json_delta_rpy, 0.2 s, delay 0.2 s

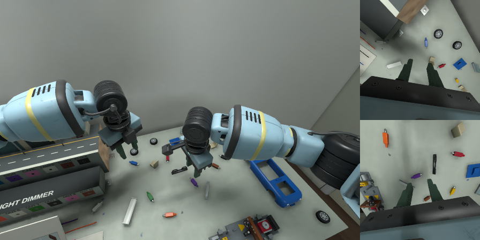R 466 -44 85, 1 0 -100, 88 48 1, 38. L 498 171 141, 1 0 -100, 78 -62 1, 38. Base. Head 0 42. Camera 170 1 574, 74 0 -67, 0 -100 0

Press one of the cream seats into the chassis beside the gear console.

{"base": {"forward": 2.5, "left": 6.3, "turn_left": -0.5}}
